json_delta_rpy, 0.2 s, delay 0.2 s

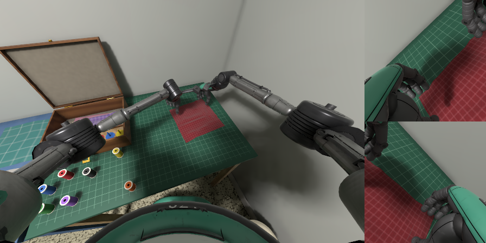R 656 -125 53, -4 0 -100, 83 56 -3, 46, tips 15 16 124, 21 77 125, 4 78 126, -12 78 122, -27 80 109. L 591 33 52, -5 -4 -100, -98 -17 6, 46, tips 15 -17 125, 21 -78 125, 4 -78 125, -13 -78 122, -28 -80 109. Base. Head 0 48. Camera 108 0 549, 61 0 -79, 0 -100 0

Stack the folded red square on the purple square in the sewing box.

{"right": {"position": {"x": -13.8, "y": -7.1, "z": 6.3}, "rotation": {"roll": -0.4, "pitch": -0.2, "yaw": 0.7}}, "left": {"position": {"x": -13.9, "y": -6.8, "z": 6.6}, "rotation": {"roll": -0.1, "pitch": -0.5, "yaw": 0.4}}}
